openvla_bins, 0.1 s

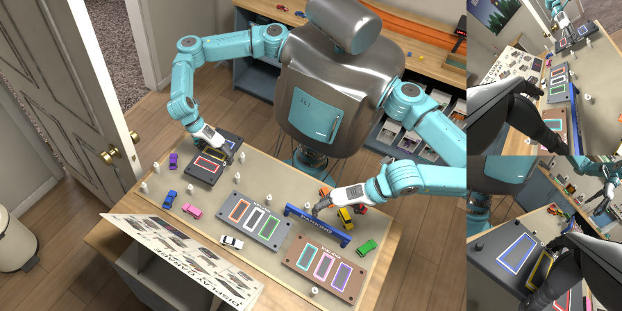R -65 -6 1209, -1 60 80, 89 37 -27, 96, tips 15 -15 121, 21 112 121, 4 111 123. L 289 155 961, -2 59 81, 100 0 2, 96, tips 15 12 123, 21 -106 124, 4 -106 125. Base. Camera 1910, 2 -59 -81

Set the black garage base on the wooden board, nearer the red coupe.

140 128 123 128 116 111 255 128 128 128 128 128 128 128 128 128 128 128 128 128 128 128 255 128 128 128 128 128 128 128 128 128 128 128 128
